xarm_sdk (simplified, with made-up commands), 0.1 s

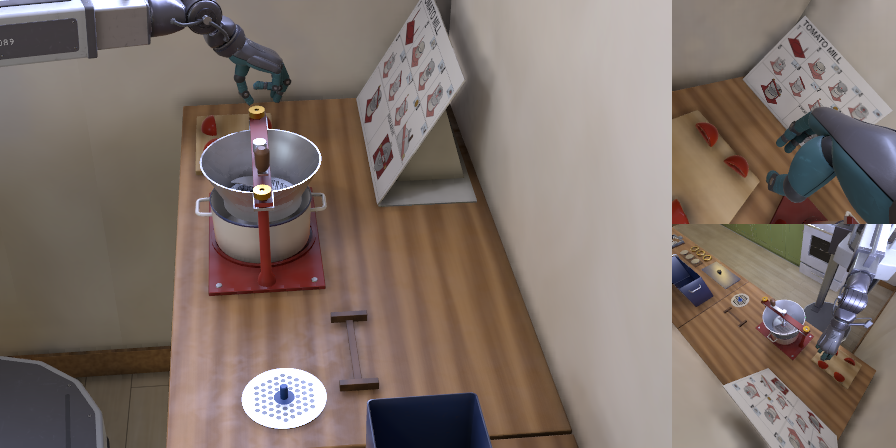R 704 126 155, 0 0 -100, 99 12 0, 36, tips 15 22 122, 24 73 123, 7 73 123, -9 31 79, -18 32 71. Base. Camera 461 -1678 1142, 17 80 -58, 98 -21 0
arm.set_servo_cartesian([704.2, 126.1, 155.1, 179.8, -0.2, 96.6])
arm.set_gripper_position(326)
arm.move_thumb(15.4, 22.2, 122.2)
arm.move_index(23.9, 72.7, 123.0)
arm.move_middle(6.7, 73.2, 123.4)
arm.move_ring(-8.7, 31.4, 78.6)
arm.move_little(-18.0, 32.3, 70.5)
base.move(0.0, 0.0, 0.0)

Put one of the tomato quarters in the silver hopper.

arm.set_servo_cartesian([710.0, 147.7, 112.1, 179.7, -0.1, 93.6])
arm.set_gripper_position(325)
arm.move_thumb(15.5, 22.9, 122.2)
arm.move_index(23.9, 72.3, 122.8)
arm.move_middle(6.6, 73.3, 122.6)
arm.move_ring(-8.7, 31.2, 78.0)
arm.move_little(-18.3, 32.8, 71.1)
base.move(0.1, -0.1, 0.0)
